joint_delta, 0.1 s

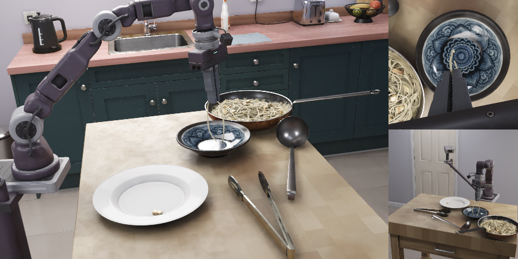R joints -17 41 -6 46 4 89 49, 607 76 155, 8 1 -100, -60 -80 -6, 3. Camera 603 -1133 594, -4 91 -40, 100 2 -5

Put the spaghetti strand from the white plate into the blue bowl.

R499500492572508443490502
